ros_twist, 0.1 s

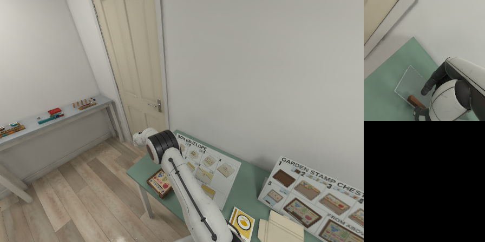R 764 38 35, -11 -27 -96, 60 -79 15, 17, tips 22 39 176, 22 93 177, 9 62 105, -14 57 93, -30 55 84. Base. Camera 27 132 844, 78 -24 -57, -29 -96 0

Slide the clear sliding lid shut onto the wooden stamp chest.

twist: {linear: {x: -0.003, y: 0.003, z: -0.030}, angular: {x: 0.00, y: 0.00, z: 0.00}}
gripper: {position: 0.014}
thumb: {thumb_x: 0.001, thumb_y: -0.016, thumb_z: 0.002}
index: {index_x: 0.000, index_y: 0.000, index_z: 0.000}
middle: {middle_x: 0.000, middle_y: 0.000, middle_z: 0.000}
ring: {ring_x: 0.000, ring_y: 0.000, ring_z: 0.000}
little: {little_x: -0.011, little_y: 0.003, little_z: 0.005}
cmd_vel: {linear: {x: 0.000, y: 0.000}, angular: {z: 0.00}}
